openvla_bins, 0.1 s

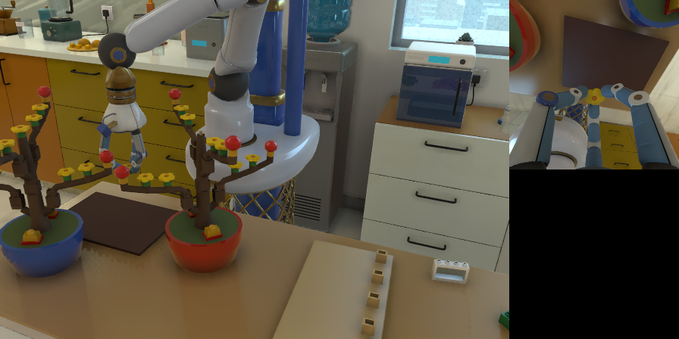R -282 -10 1045, -2 90 43, -76 -29 59, 23, tips 0 -19 146, 18 10 146, -17 9 146. Base. Camera 585, 1 -91 -42

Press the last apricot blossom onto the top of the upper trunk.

137 121 113 127 126 127 14 128 128 128 128 128 128 128 128 128 128 128 128
